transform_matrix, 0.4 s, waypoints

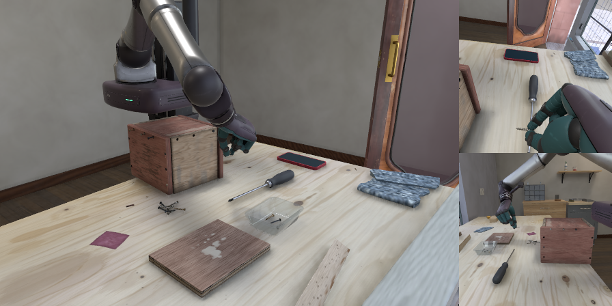R 178 520 139, -17 -39 -90, -93 38 0, 0, tips 15 39 123, 16 53 126, 7 45 64, -10 43 57, -22 42 52. Camera 825 1052 422, -73 -60 -32, -64 77 0
matrix: -0.342 -0.925 -0.166 0.178 -0.837 0.380 -0.395 0.520 0.428 0.004 -0.904 0.139; gripper: 0.000; thumb: 0.015 0.039 0.123; index: 0.016 0.053 0.126; middle: 0.007 0.045 0.064; ring: -0.010 0.043 0.057; little: -0.022 0.042 0.052

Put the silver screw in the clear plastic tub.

matrix: -0.666 -0.741 -0.089 0.188 -0.733 0.672 -0.107 0.662 0.139 -0.006 -0.990 0.077; thumb: 0.016 0.043 0.122; index: 0.017 0.047 0.123; ring: -0.010 0.042 0.057; little: -0.022 0.042 0.051
